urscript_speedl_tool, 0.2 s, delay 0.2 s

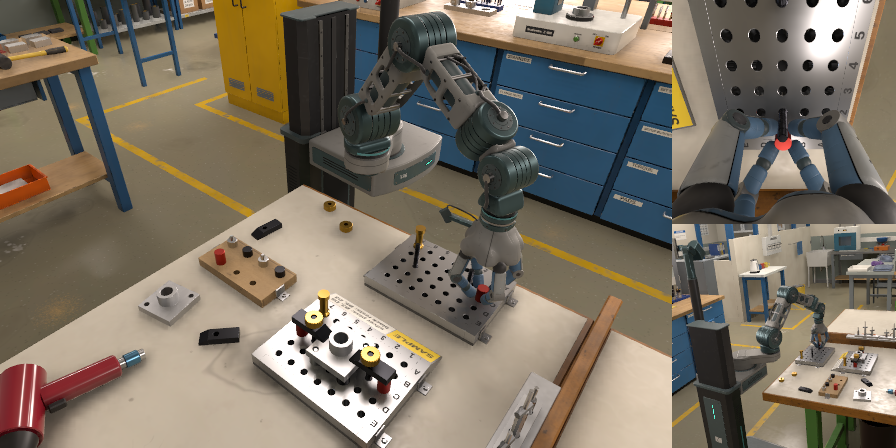R 284 651 664, 3 100 -2, 100 -2 9, 23, tips 0 -22 155, 20 0 155, 0 21 155, -22 0 155. Base. Camera 703, 0 60 80, 100 0 0

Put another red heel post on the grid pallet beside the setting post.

speedl(in_tool([0.014, -0.048, -0.190, 0.00, 0.00, 0.00]), a=5)
rq_move(206)
set_thumb([0.000, -0.021, 0.008])
set_index([0.018, 0.000, 0.008])
set_middle([0.000, 0.018, 0.008])
set_ring([-0.019, 0.000, 0.008])
set_base([0.000, 0.000, 0.00])
